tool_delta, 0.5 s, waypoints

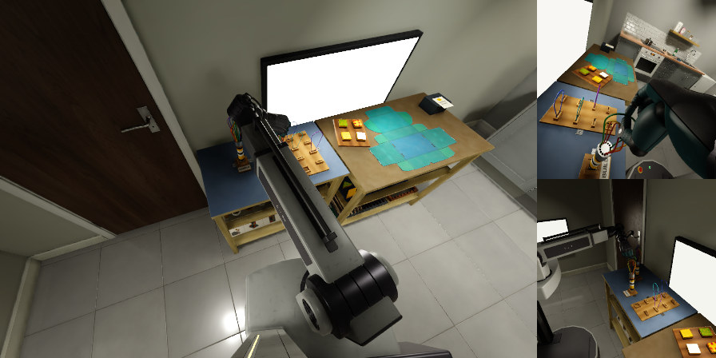R 47 589 620, 14 95 28, 99 -16 6, 0, tips 18 39 103, 20 54 103, 7 34 79, -8 30 71, -17 31 63. Base. Camera 892, 0 84 55, 100 0 0

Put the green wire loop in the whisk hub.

R498499507501500500501t499501499i501499500m500500500r500500499l501500501 B500500500
